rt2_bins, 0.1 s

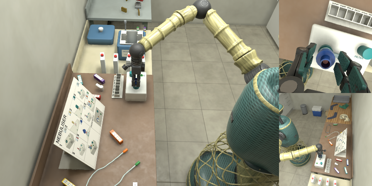R 766 -186 146, 1 1 -100, 15 -99 -1, 54. Base. Camera 575 826 1192, 11 -65 -75, -98 -19 2

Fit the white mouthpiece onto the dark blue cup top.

0 128 128 134 128 128 127 133 128 128 128
